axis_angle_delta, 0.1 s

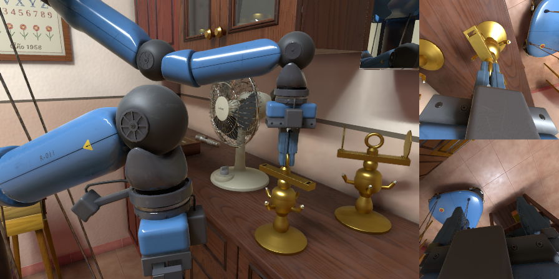R 383 -355 114, 8 -7 -99, 3 -100 7, 94. L 626 -90 201, 0 0 -100, -98 21 0, 7. Base. Camera 392 -633 389, 12 96 -25, 99 -12 0

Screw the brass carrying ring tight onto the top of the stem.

right position: 0.0 0.0 0.0
left position: 0.0 0.0 0.0; rotation: -0.03 0.00 -1.00 18.0; gripper: 0.0
base: 0.0 0.0 0.0
